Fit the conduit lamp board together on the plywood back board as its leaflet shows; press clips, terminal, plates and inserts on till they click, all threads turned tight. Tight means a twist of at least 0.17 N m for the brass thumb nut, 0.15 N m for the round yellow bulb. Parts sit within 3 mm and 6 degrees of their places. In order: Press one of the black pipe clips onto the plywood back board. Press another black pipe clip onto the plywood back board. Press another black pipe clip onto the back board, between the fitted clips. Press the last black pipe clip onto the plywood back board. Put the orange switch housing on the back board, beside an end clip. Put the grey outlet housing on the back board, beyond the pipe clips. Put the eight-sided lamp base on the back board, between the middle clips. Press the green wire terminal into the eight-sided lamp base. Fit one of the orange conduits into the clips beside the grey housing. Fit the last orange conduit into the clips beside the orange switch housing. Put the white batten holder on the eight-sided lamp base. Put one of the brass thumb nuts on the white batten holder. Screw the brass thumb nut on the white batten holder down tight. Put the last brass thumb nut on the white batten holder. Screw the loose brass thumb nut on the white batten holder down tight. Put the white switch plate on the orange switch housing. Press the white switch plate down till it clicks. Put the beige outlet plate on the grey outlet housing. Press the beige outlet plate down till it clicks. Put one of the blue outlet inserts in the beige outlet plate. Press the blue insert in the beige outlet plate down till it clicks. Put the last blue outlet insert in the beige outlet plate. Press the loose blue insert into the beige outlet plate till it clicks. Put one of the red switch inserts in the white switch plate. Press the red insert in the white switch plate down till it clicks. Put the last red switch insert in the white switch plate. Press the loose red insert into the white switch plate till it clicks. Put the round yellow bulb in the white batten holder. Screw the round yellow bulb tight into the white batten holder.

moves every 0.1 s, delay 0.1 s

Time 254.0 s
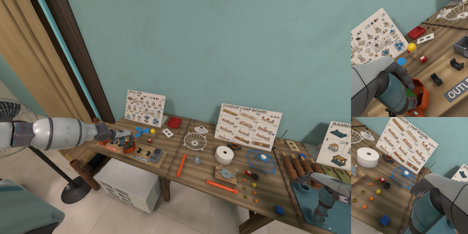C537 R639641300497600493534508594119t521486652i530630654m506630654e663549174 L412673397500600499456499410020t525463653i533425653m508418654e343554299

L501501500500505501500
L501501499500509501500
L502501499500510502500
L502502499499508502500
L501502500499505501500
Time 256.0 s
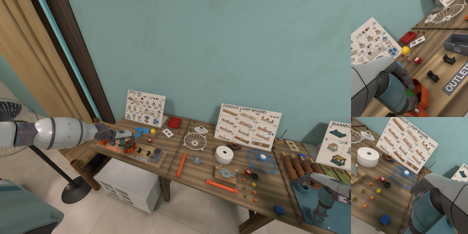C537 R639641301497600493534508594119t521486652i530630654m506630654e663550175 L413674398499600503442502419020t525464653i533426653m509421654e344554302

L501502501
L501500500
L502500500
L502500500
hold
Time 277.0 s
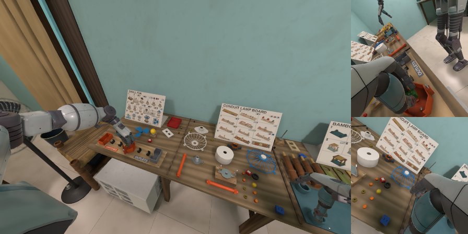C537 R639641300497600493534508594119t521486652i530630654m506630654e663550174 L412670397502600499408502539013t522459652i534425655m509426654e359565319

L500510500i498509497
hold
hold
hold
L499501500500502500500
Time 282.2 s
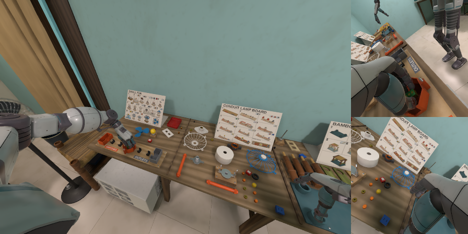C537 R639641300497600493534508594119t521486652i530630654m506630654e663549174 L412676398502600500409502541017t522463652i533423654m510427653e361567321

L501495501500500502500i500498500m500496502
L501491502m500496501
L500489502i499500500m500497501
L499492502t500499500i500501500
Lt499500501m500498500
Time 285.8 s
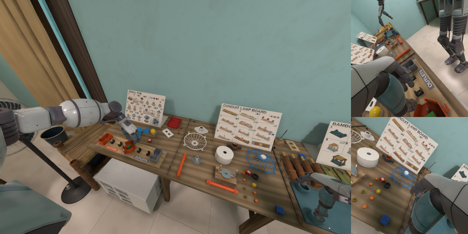C537 R639641300497600493534508594119t521486652i530630654m506630654e663549174 L430658393499600500408499540033t521469653i534415655m509415655e357560319

L552500485e509499510
L552499485500499499500e510502510
L552501484e512504512
L553501485500499499500e514503514
L553501485500498499500e515505514
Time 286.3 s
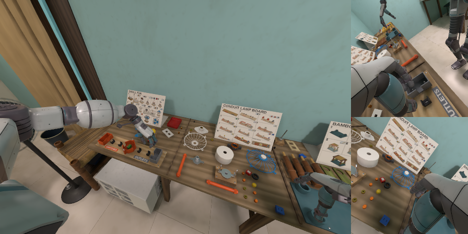C537 R639641300497600493534508594119t521486652i530630654m506630654e663550174 L459658385499600500407499538033t521469653i534415655m509415655e364561326

L552500485e517504515
L552500485e520503517
L552500485500499499500e522504518
L552501484e523505518
L552501484500499499500e525504519
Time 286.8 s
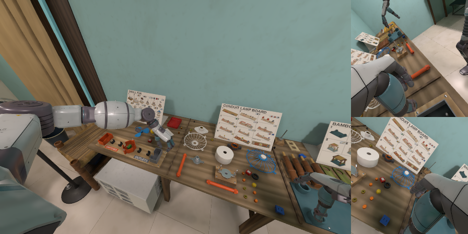C537 R639641300497600493534508594119t521486652i530630654m506630654e663550174 L487658377499600500407499536033t521469653i534415655m509415655e376563336

L552500485500499499500e528504519
L548508487e529507518
L540522488500499499500e528512515
L526531491
L511528497
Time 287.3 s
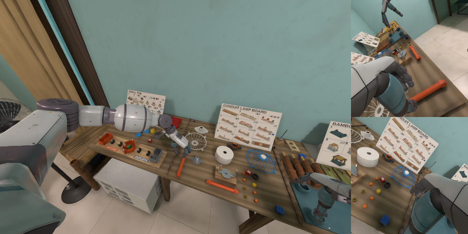C537 R639641300497600493534508594119t521486652i530630654m506630654e663550174 L510666370499600499406500534033t521469653i534415655m509415655e391568345

L502521500
L499511499
L499502500
hold
hold
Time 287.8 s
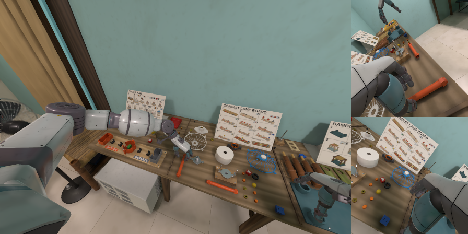C537 R639641300497600493534508594119t521486652i530630654m506630654e663550174 L511671370500600500406500534033t521469653i534415655m509415655e393571345

L498507491
L496514483
L496518485e498504498
L498517492
L500517497
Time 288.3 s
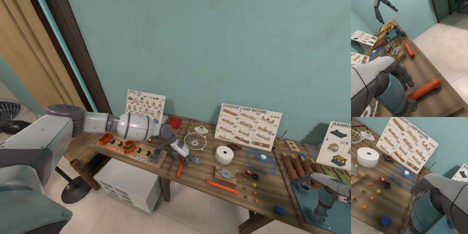C537 R639641301497600493534508594119t521486652i530630654m506630654e663550174 L510678364500600500406500534033t521469653i534415655m509415655e392573344

L500517499
L500510500
L500503500
hold
hold
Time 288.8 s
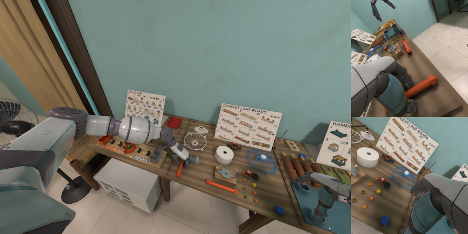C537 R639641300497600493534508594119t521486652i530630654m506630654e663550174 L510682364500600500406500534033t521469653i534415655m509415655e393576344

Lt500496500i500502500m500502500
Lt500493500i500505500m500505500
Li500505500m500505500
Lt500495500i500506500m500505500
Lt500495500i500506500m500505500
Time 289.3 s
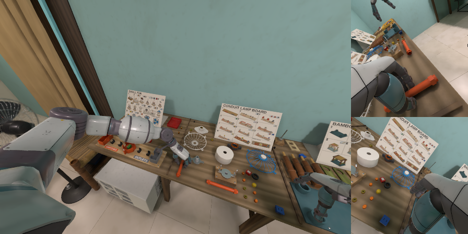C537 R639641300497600493534508594119t521486652i530630654m506630654e663550174 L510682364500600500406500534021t522462653i534420655m509420655e392576344

Lt500495500i500506500m500505500
Lt500495500i500506500m500505500
Lt500496499i500502499m500502499
Lt501491497i499504498m500503498
Lt501485495i499506497m500506497
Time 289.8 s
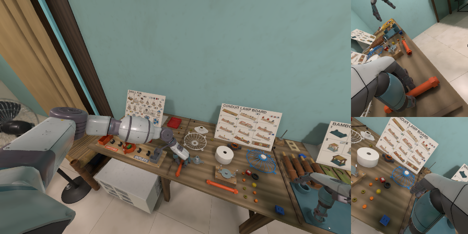C537 R639641300497600493534508594119t521486652i530630654m506630654e663550174 L510682364500600500406500534015t522460654i534424655m509424655e392576344

L500499500t501484495i499507498
L500490500t501484495i499508498m499508497
L500480500
L501476500
L500478499e496486502
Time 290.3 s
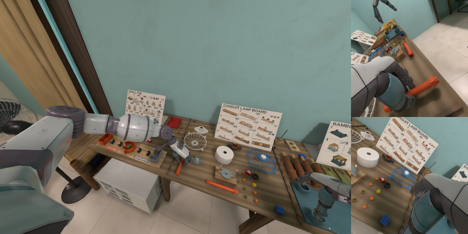C537 R639641300497600493534508594119t521486652i530630654m506630654e663550174 L510675364500600500406500534014t521458653i534425655m509424655e391573343

L499486500e498490502
hold
hold
hold
L500492500500496500500
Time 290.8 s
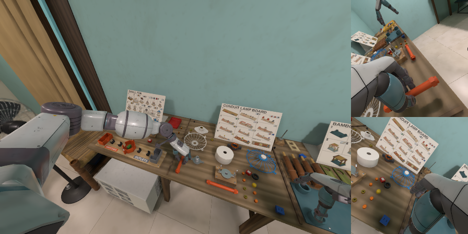C537 R639641300497600493534508594119t521486652i530630654m506630654e663549174 L510672364500600500406500534014t521458653i534425655m509424655e390570343

L499483500500491500500
L494475502500486500500
L488473503500484500500
L480477505500483500500
L474484508500482499500e472483483
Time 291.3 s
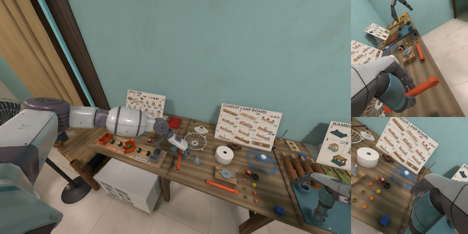C537 R639641300497600493534508594119t521486652i530630654m506630654e663549174 L506661365500600500401500513014t521458653i534425655m509424655e383564341

L470491510500482499500
L468496510500483500500
L468500510500483500500
L468500510500482500500
L468500510500482500500
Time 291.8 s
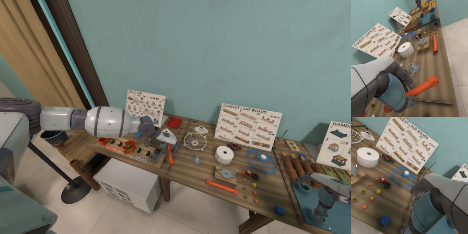C537 R639641300497600493534508594119t521486652i530630654m506630654e663549174 L489658370500600500402500478014t521458653i534425655m509424655e368558330

L468499511500482500500
L468500511500482500500e481496480
L468501510500483500500
L468500510500483500500
L468500510500482501500
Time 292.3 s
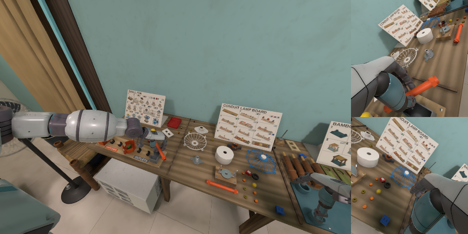C537 R639641300497600493534508594119t521486652i530630654m506630654e663549174 L470658377501600499417500444014t521458653i534425655m509424655e354557316

L468500510500482501500
L469500510501482500500t502485495i498509497
L468500510501482500500
L468500510500483500500
L469502510500483501500
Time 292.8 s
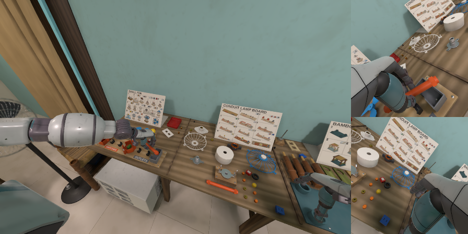C537 R639641300497600493534508594119t521486652i530630654m506630654e663549174 L453658382501600500441500419013t521459653i533425655m509424654e347556306

L471506510500482501500
L478513507500483500500
L487520504500486500500
L495521502501491501500
L499518501501496501500e506504508
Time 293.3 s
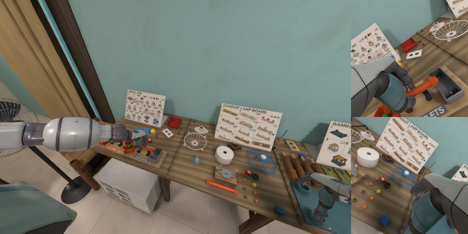C537 R639641300497600493534508594119t521486652i530630654m506630654e663549174 L442665386501600500466500406013t521459653i533425655m509424654e347558304

L500511500
hold
hold
hold
L499502502500501500500
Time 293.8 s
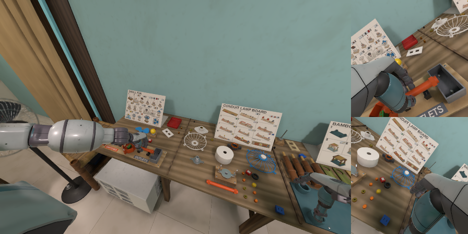C537 R639641301497600493534508594119t521486652i530630654m506630654e663550174 L442668386500600500466500406013t521459653i533425655m509424654e348558306

L499505503
L499507504500501500500
L499506504
L499505502
L500504499
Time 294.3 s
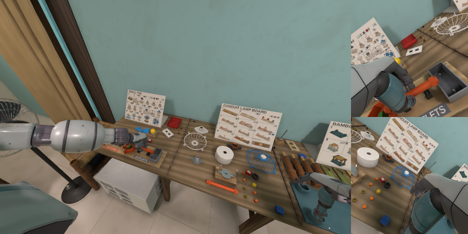C537 R639641300497600493534508594119t521486652i530630654m506630654e663550174 L442671388500600500465500406013t522459653i533425655m509425654e348559307

hold
hold
hold
L500506500
L500512500
L500514500
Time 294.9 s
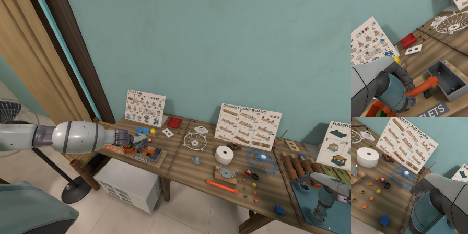C537 R639641301497600493534508594119t521486652i530630654m506630654e663550174 L442674388500600500465500406013t522459653i533425655m509425654e349560308

L500513501
L500511500
L500508500
L500507500
L500507500499500500500
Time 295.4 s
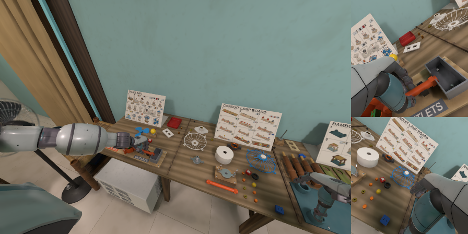C537 R639641301497600493534508594119t521486652i530630654m506630654e663550175 L442678388500600501465501406013t521459653i533425654m509425654e350562310

hold
hold
Lt501488497i499506498m500504498
Lt500496499i500502499m500501499
Lt500501500i500499500m500499500
hold
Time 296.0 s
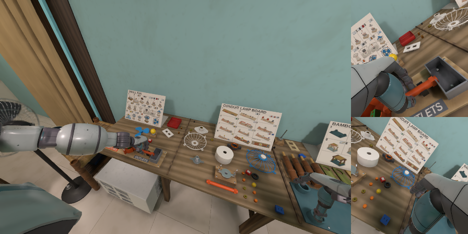C537 R639641301497600493534508594119t521486652i530630654m506630654e663550175 L442678388501600500465500406015t521460653i533425654m509425653e350563310

Li500499500m500499500
Lt500501500i500499500m500499500
Lt500503500i500497500m500497500
Lt500507499i500493500m500493500
Lt500506500i500493500
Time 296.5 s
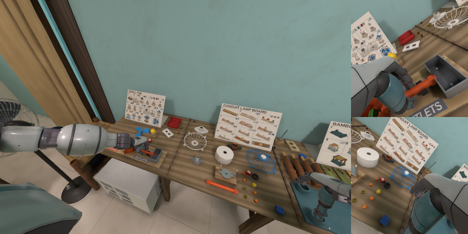C537 R639641301497600493534508594119t521486652i530630654m506630654e663550174 L442679388500600500465500406021t521464653i533422654m509422654e351563310

hold
L500499500m500498500
L500489500m500499501
L500478500500502500500
L501472499501508500500
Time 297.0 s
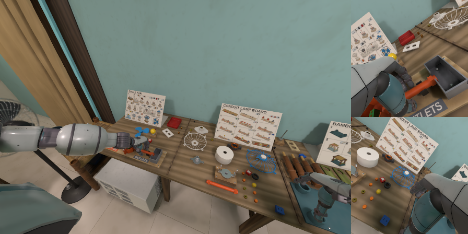C537 R639641300497600493534508594119t521486652i530630654m506630654e663550174 L442676387500600500465500406032t521469653i533416654m509416654e349561308

L503471498502514499500
L507472496502517499500
L512473494501518500500
L519478492501518500500
L524484490502518500500
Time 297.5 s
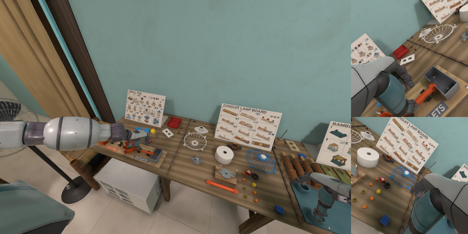C537 R639641301497600493534508594119t521486652i530630654m506630654e663550174 L446661386501600503440503420032t521469653i533416654m509416655e346556304

L527491487502519500500e505496509
L529495486501519500500
L530498487501518500500
L530500487502518500500
L529501486502518500500
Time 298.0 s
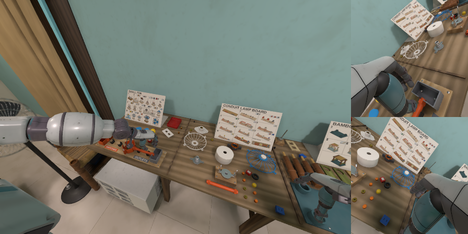C537 R639641300497600493534508594119t521486652i530630654m506630654e663549174 L460657379502600506418505443032t521469653i533416654m509416655e349554308

L529500485501518500500
L530500486501518501500
L530500486502518501500
L530500486502519501500e518499521
L530500486502519501500e519499522
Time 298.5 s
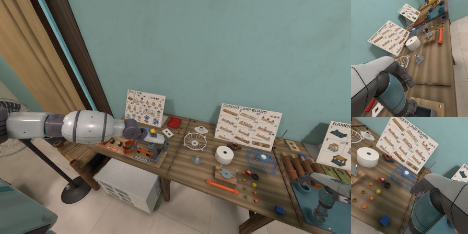C537 R639641300497600493534508594119t521486652i530630654m506630654e663549174 L476657371503600509403505475032t521469653i533416654m509416655e356556318

L530500487502518501500e520501521
L529502486502518501500e521503521
L529499487502518501500
L529501485502518502500
L530500486502518502500
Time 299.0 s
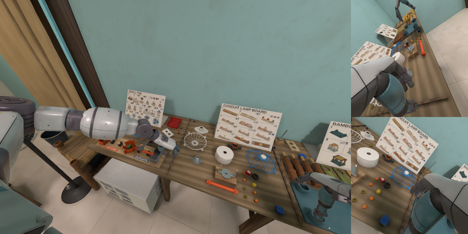C537 R639641300497600493534508594119t521486652i530630654m506630654e663550174 L494657363505599512401503514032t521469653i533416654m509416655e370557332

L530500486502518502500
L530501486502518502500e529503521
L530500486502518502500e531501522
L530499486503518502500e532502521
L529501485502518503500e533504520
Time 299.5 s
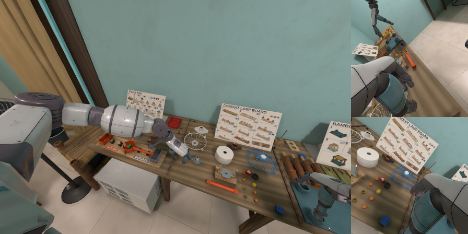C537 R639641300497600493534508594119t521486652i530630654m506630654e663550174 L510657355506599515412498547032t521469653i533416654m509416655e386559343

L529500486503518502500e535502519
L530500486503518502500
L530501486503517503500
L530499486502517503500
L529500485502518503500e541500515
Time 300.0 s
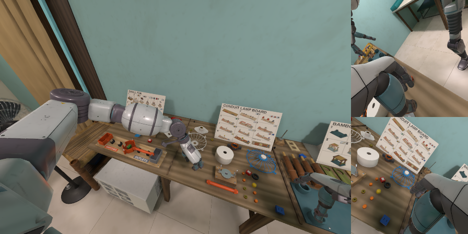C537 R639641300497600493534508594119t521486652i530630654m506630654e663550174 L525657348507598518430492571032t521469653i533416654m509416655e401560351

L529501486503518503500
L530500486503518503500
L530500485503518504500
L530500485503517504500e547497509
L530499486504517503500e548496507
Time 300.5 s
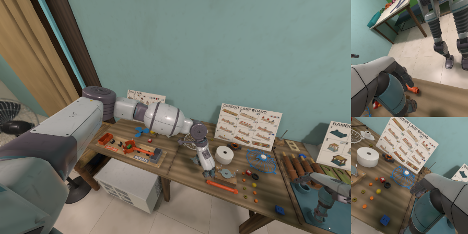C537 R639641300497600492534508594119t521486652i530630654m506630654e663550174 L542657340508597521463484591032t521469653i533416654m509416655e430560359

L530499486504518503500e548497505
L529501486503518504500e549499503
L529500486503517504500e549498501
L530500485504517504500e550498499
L530500485504518504500e550498497
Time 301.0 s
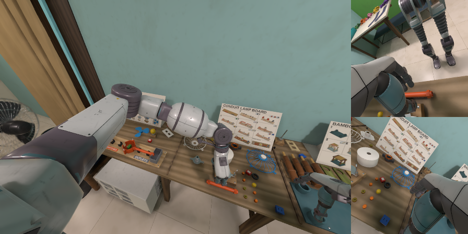C537 R639641300497600493534508594119t521486652i530630654m506630654e663550174 L557657333509597524493477597032t521469653i533416654m509416655e451560361

L529501486503517504500e549498494
L527504487504517504500
L523509489504516504500
L514515492503511503500
L505517497502506502500
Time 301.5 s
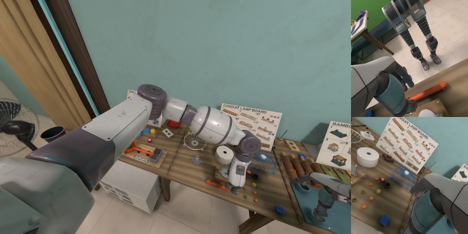C537 R639641300497600493534508594119t521486652i530630654m506630654e663550174 L573660326510596527529471591032t521469653i533416654m509416655e479561357

L500511500501503501500
hold
hold
hold
L495509502t500498500i500501500m500502500
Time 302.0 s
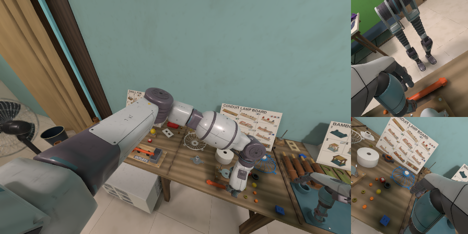C537 R639641300497600493534508594119t521486652i530630654m506630654e663550174 L573664326510596528533471590032t521469653i533416654m509416655e481562356

L489518506t501497500e492506501
L486523507t501489498i500504499m500505498e491509501
L487522507t500499500i500501500m500501500e491510501
L490521504t500494499i500502500m500503499e494512500
L496518502t500504501i500499501m500498501e498510499
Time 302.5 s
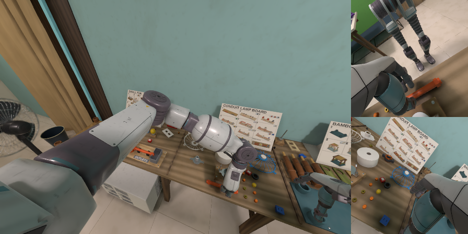C537 R639641300497600493534508594119t521486652i530630654m506630654e663550174 L568673328510596528533471590022t522462652i533419654m509420654e478566356

L500516501e502509498
L500515499e502509497
L500509499e501505498
hold
Lt499503501
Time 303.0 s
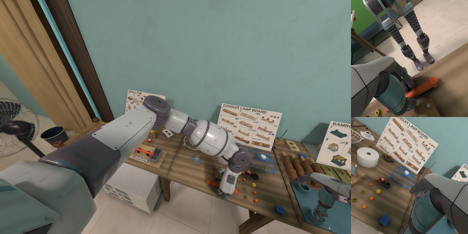C537 R639641301497600493534508594119t521486652i530630654m506630654e663550174 L567681329510596528533471590025t522463653i533418655m509418655e478571355

Lt499504501
Lt499501501i500503500m500502500
Lt500496500i500506500m500505500
hold
Lt500495500i500506500m500505500
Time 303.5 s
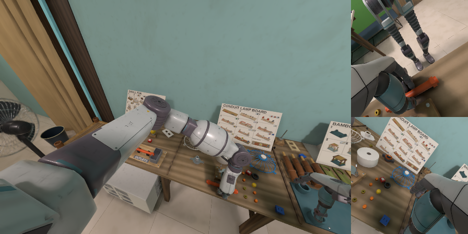C537 R639641300497600493534508594119t521486652i530630654m506630654e663550174 L567681329510596528533470590020t522462653i533422655m509421655e478571355

Lt500496500i500506500m500505500
Lt500496500i500506500m500505500
Lt500495500i500507500m500505500
Lt500499499i500502499m500501499
Lt500493498i500504498m500502498
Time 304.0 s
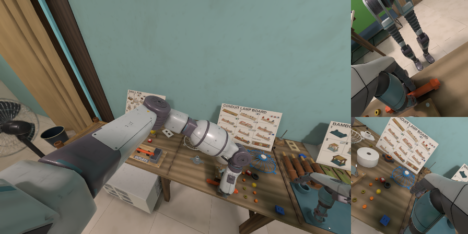C537 R639641300497600493534508594119t521486652i530630654m506630654e663550174 L567681329510596528533471590010t522458654i534429656m509427655e478571355

Li499503498
L500499500t500492498m500502499
L500490500i499503499m500502500
L500481500t501494498
L500476500i500502500m500502500
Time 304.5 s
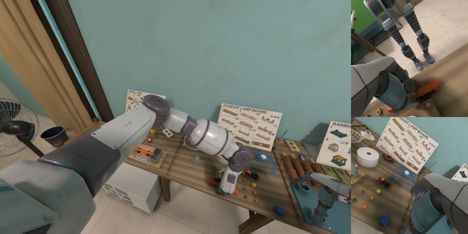C537 R639641300497600493534508594119t521486652i530630654m506630654e663550174 L567676329510596528533470590000t522451652i533432654m509430654e477569356

L500478500t500499500i500502500e498486503
L500487500t499503502i501500501m500501501
Lt499501502i501503501m500503501
L500500500t499499502m500503501
Lt500496500m500504500
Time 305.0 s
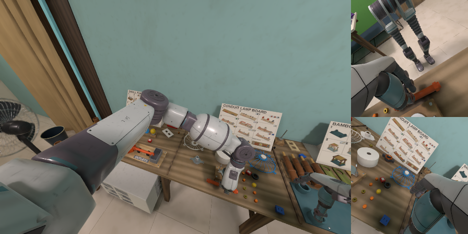C537 R639641300497600493534508594119t521486652i530630654m506630654e663550174 L567670329510596528533471590000t521452653i534434655m509433655e476565357

Lt501495499i499504499m500502499
Lt501490497i499505498m500505498
Lt501486495i498507497m500507497
Lt501493498i499503499m500504499
Lt500499500i499500500m500501500
Lm499500500
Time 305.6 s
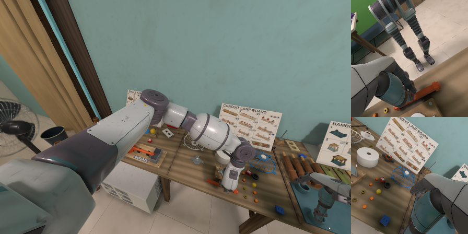C537 R639641300497600493534508594119t521486652i530630654m506630654e663550174 L567670329510596528533471590000t521449653i533436655m509436654e476565357

hold
Li500501499
hold
hold
Li500502500m501501500
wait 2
Lt500499499i500501499
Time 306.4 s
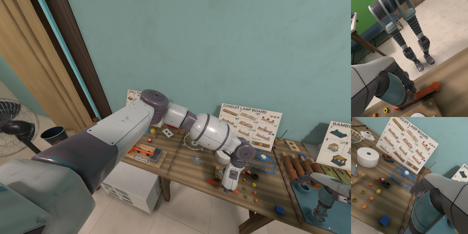C537 R639641300497600493534508594119t521486652i530630654m506630654e663550174 L567670329510596528533471590000t521449653i534436655m509435655e476565357

hold
hold
Lt500496499i499502500m499502499
L500498500499498500500t500499500i500499501m500499500
L500494500498494499500t500515502i501485502m500486501
L499489501497489497500t500530502i503466502m501471502
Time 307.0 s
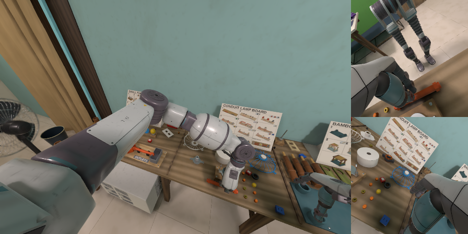C537 R639641300497600493534508594119t521486652i530630654m506630654e663550174 L567669329509596527529472591000t521451653i534433656m509432655e474565357

L498485502496485497500t501535500i500466500m500468500
L496484503495483497500t500529498i498479498
L494485504495483496500t500516499i498487498m499484499e473497505
L492487505495482496500t500507499e471496505
L490488506495482497500t500502500e469498503
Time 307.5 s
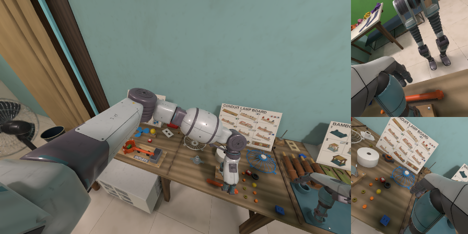C537 R639641300497600493534508594119t521486652i530630654m506630654e663550174 L564661330507597522497478598074t521490654i534395655m509396655e461563360

L487491507494482497500e468501502
L486494508494483497500
L485497509495483498500
L485498509496482498500
L485499509496482498500
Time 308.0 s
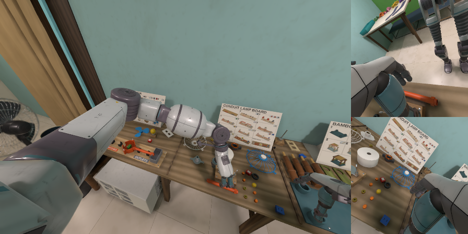C537 R639641300497600493534508594119t521486652i530630654m506630654e663550174 L557658334505599515463488592076t521491653i534394655m509394655e443564360

L485500508495482499500e470500498
L485501508495482499500e472499497
L485502509496482499500e471500496
L485505508496483499500e473501496
L487507507496482499500
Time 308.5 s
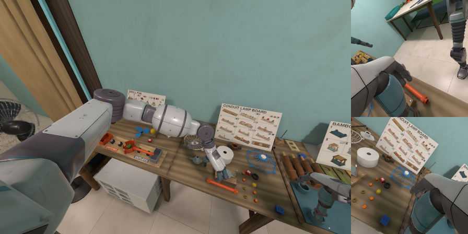C537 R639641300497600493534508594119t521486652i530630654m506630654e663550174 L549659338502600508434495575076t521491653i534394655m509394655e428564359

L489509507496482499500
L491512506496482500500
L493515504497482500500
L496516502497483500500e492501498
L498516501497485500500e496500499
